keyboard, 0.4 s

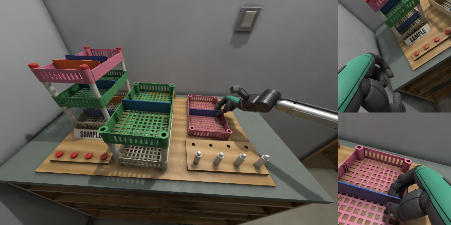R 253 366 443, -41 90 15, 20 -8 98, 11, tips 14 34 124, 23 60 126, 6 60 125, -10 42 57, -22 41 51. L -460 183 32, 0 100 0, -5 0 -100, 19, tips 17 -23 107, 17 -71 107, 7 -44 74, -10 -40 66, -21 -39 60. Base. Camera 1295, 1 65 76, 100 -1 0

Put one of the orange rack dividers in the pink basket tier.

R> r10 z2 thumb 1 1 0 ring 0 -3 6 little 0 -1 7
